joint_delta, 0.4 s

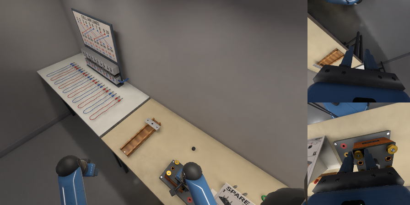R joints -11 -26 121 0 -95 59, 269 -178 930, 0 0 -100, 75 66 0, 34. L joints 15 -16 126 4 -101 -20, 360 274 1001, 18 -3 -98, 11 99 -1, 34. Torso joints 841. Base. Camera 109 -9 1765, 67 -7 -74, -11 -99 0

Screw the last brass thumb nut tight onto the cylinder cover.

R495502499496496025500 B500500500
